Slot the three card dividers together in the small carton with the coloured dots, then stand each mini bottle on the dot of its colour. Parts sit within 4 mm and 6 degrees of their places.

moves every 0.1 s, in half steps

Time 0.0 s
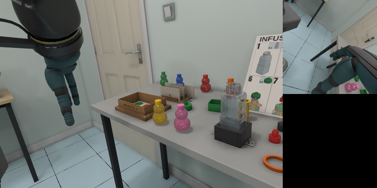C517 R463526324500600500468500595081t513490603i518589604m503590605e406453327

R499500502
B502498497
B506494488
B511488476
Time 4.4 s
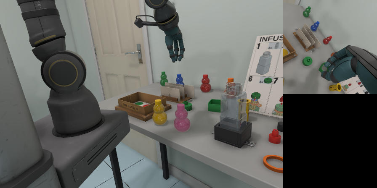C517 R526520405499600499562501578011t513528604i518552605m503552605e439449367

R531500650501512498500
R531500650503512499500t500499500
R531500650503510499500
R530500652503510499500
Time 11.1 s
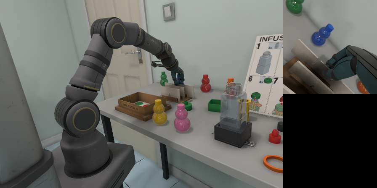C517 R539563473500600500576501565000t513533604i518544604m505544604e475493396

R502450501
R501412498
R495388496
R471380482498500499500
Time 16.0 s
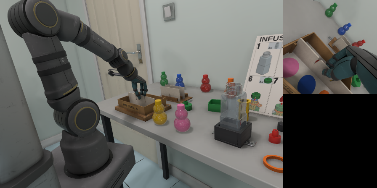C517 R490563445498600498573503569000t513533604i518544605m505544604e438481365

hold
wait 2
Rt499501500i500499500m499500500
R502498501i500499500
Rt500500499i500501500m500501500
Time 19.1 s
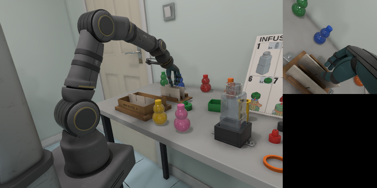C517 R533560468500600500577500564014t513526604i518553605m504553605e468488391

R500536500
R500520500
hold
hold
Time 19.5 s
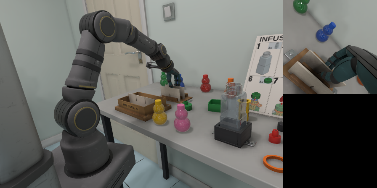C517 R533563468500600500577500564014t513526604i518553605m504553605e468489392

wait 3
Rt500505500i500493500m500494500
Rt501508500i500491500m500491499
Ri500492499
hold
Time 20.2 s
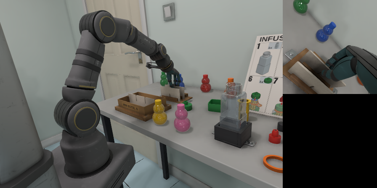C517 R533563468500600500577500564001t513532605i518545605m504546605e468489392

Rt500504499m500498499
Rt500507498i500497499m499497498
Rt500509497i499495498m499496497
Rt500511497i499494498m500495497
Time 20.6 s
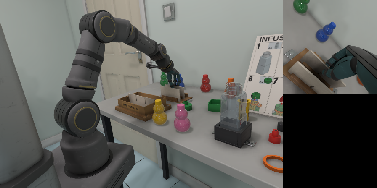C517 R533563468500600500577500564000t513533604i518545605m503545604e468489392

Rt500512496i499493497
Rt501513495i500493497m501494496
hold
hold
R502476501
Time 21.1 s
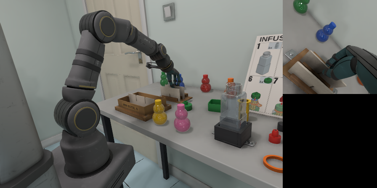C517 R533563468500600500577500564000t513533604i518544604m503544603e468489392

R502450501
R502420501
R501406498500502500500
R494412493500516500500
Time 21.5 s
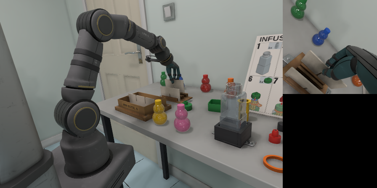C517 R533555468500600500577500564000t513533604i518544604m503544603e467487390

R484430487500532500500
R474452479498544499500
R465468473498550499500
R460480469500554500500
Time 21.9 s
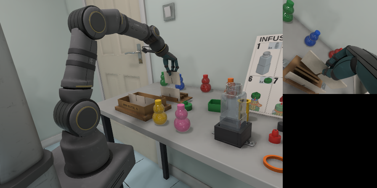C517 R530545466500600500586500551000t513533604i518544605m503544603e462485388

R457486466500554500500
R456492465500554500500
R456494465498554499500
R456496465500554500500
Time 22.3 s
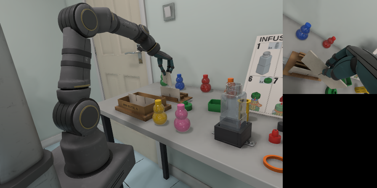C517 R523542460500600500598500521000t513533604i518544605m503544603e457483386

R454498465500554500500
R456498465500554500500
R454500465497554501500
R456500465497554501500
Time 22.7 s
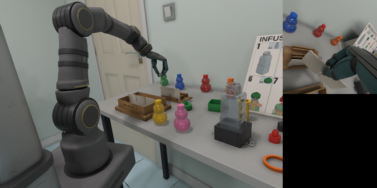C517 R516542455500600500600500495000t513533604i518544605m503544603e454483384

R456500465499554502500
R456500465500554500500
R456500465500554500500
R456500465498554499500
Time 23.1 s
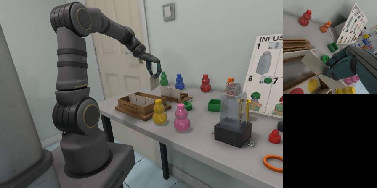C517 R509542449500600500594501466000t513533604i518544605m503544603e453483384

R456500465498554499500
R456502465497554501500
R456504465497554501500
R462514470499548502500
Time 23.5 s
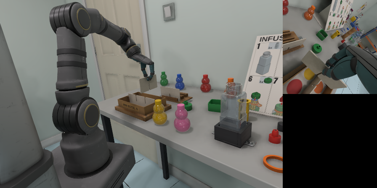C517 R501543443500600500578500437000t513533604i518544605m503544603e452483385

R469520475500540500500
R480518486500526500500
hold
hold
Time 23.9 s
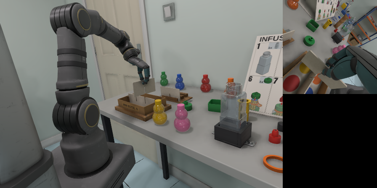C517 R497545440500600500565500424000t513533604i518544605m503544603e452483385

hold
hold
R498508493509496499500
R496516488516492498500
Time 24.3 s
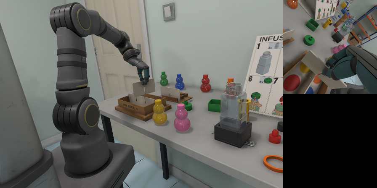C517 R496546439500600502565502424000t513533604i518544605m503544603e452483385

R496522488516492498500
R497522492510494497500
R499522497
R500522500
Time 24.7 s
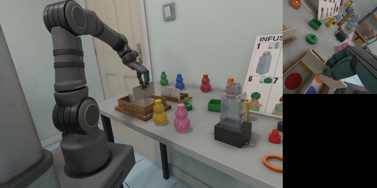C517 R496549438501600508568505427000t513533604i518544605m503544603e450482381

R502520501
R502522501
R502528501
R502534501
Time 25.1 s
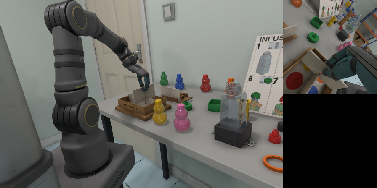C517 R496552438501600508568505427000t513533604i518544604m503544603e451482381

R500538500
R500536500
R500528500
hold
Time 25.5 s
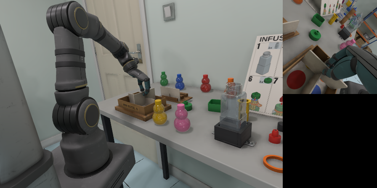C517 R496558438501600508568505427000t513533604i518544604m503544603e451482383

hold
hold
hold
R502504501t499501500i500499500m500500501
Ri500499500
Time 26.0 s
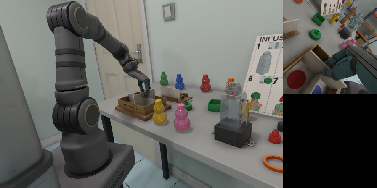C517 R496558438501600508568505427000t513533604i518544604m503544603e451482383

Rt500500499i500501500m500500499
Rt500500499m500501499
R502498501t500499499i500502499m500502499
R502492501t500498500i500503500m500503500
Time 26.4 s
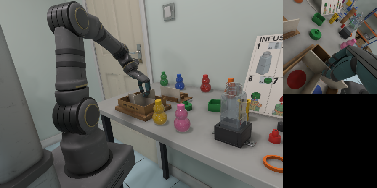C517 R496559438501600508568505427002t513531604i518546605m503546603e451482383

R502478501t500494500i500506500m500506501
R502464501t500489500i500512501m500512502
R502460501491496501500t500484500i500516501m500517502
R502464501484488502500
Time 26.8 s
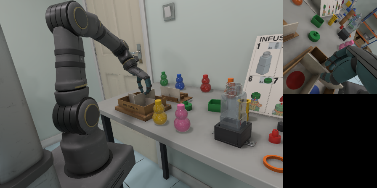C517 R496554438501600507568504427024t513521604i518558605m503557605e451482382

R502478501484466502500i500508500
R500488500490446503500
R500494500496428500500
R500498500498420499500
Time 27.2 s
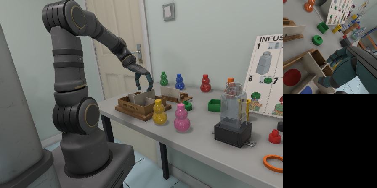C517 R496552438499600500580501441039t513514604i518565605m503565605e449481379

R500498500500416500500
R500500500500416500500
R500500500500416500500
R502500501500416500500e470504434
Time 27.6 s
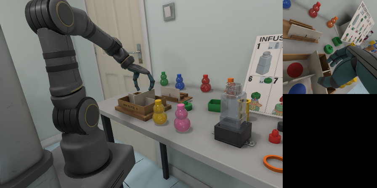C517 R496551438499600500598501482039t513513604i518566605m503565605e446481368

R502500501500416500500
R502498501500416500500
R502498501500416500500
R502498501502420501500
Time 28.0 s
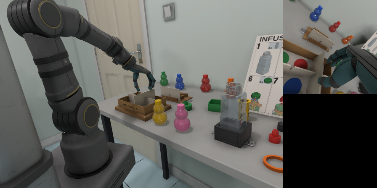C517 R496551438499600499594501533039t513513604i518566605m503565605e442482358

R502500501503442499500
hold
R502500501
R502500501500496500500
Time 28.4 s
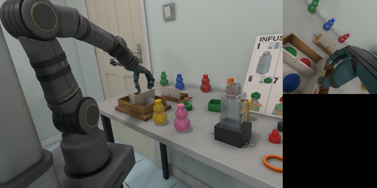C517 R496551438500600500583500556039t513513604i518566605m503565605e442483354

hold
hold
hold
R500506500500498500500
R499512497
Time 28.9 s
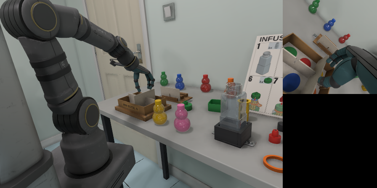C517 R496552438500600500583500556039t513513604i518566605m503565605e442483354

R499522497
R501526498
R500530500
R502532501
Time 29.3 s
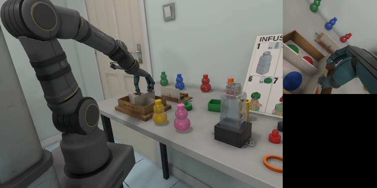C517 R495555438500600501582500557039t513513604i518566605m503565605e442483354

R502534501
R502532501i499500500
R502524501
Rt500499501
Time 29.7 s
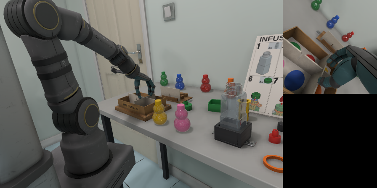C517 R496559438500600501582500557040t512513604i517565605m503565605e442482356

hold
hold
R505486504t500503500i500498500m500498500
R512464509t500508500i501492500m500492500
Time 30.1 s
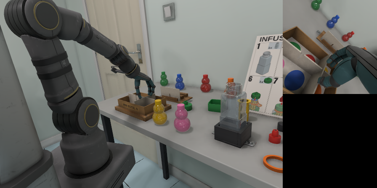C517 R496559438499600500582500557037t512514605i517564605m503564605e443482356

R540454531500496500500t500512500i501488500m500488500
R569460553500494500500t501508499i500496500m501498500
R595476574500492500500t502524493i499486496m501493498
R609490584500490500500t500503500i500497500m500497500
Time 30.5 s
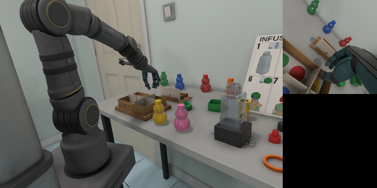C517 R506553446499600500580501559008t514532602i517551604m504555604e446481363

R612496587501490498500t501508497i500493498m500495499
R609502584501490498500t499492503i500503502m500500501
R594510572501492498500m500500501
R575514555501494498500
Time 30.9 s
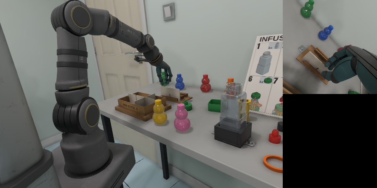C517 R522553459499600499577501563013t513527604i517553605m504553605e454482382

R548514536
R525508518t500499500
hold
hold
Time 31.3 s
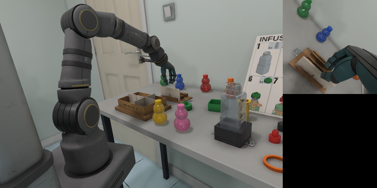C517 R526554462500600500577500564015t512526605i517553606m503553606e457484388

hold
hold
R500518500
R500536500
R500550500
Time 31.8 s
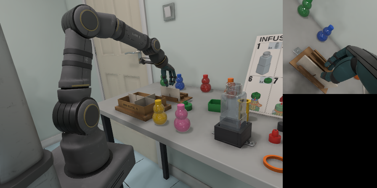C517 R526558462500600500577500564015t512526605i517553606m503553606e457485389

R500550500
R502536501
hold
R500508500
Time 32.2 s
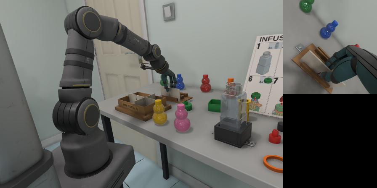C517 R526563462500600500577500564015t512526605i517553606m503553606e458485391

hold
hold
hold
Rt501507500i500494500m500494500
Rt501509499i500491498m500491498
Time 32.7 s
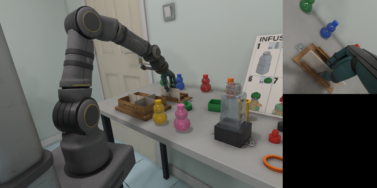C517 R526563462500600500577500564009t513529605i517550606m503550606e458485391

Ri500492498
hold
Rt500504499i500497499m500497499
Rt500506499i500495500m500496499
